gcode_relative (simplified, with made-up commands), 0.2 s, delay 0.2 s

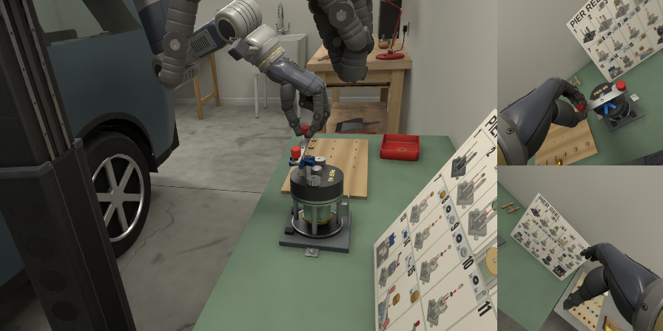R 369 -393 1248, 0 0 -100, 100 0 0, 96, tips 15 -12 123, 21 106 124, 4 106 125, -13 107 122, -28 104 102. L 422 31 1049, 3 0 -100, -98 21 -3, 7, tips 15 -36 124, 24 -58 125, 5 -59 125, -10 -43 56, -22 -42 51. Base. Camera 387 -644 1288, -11 90 -42, 99 8 -8

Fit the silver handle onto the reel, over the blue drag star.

T2 G91 G1 X0.5 Y-0.6 Z-5.7 A0.0 B0.0 C0.0 S0.0
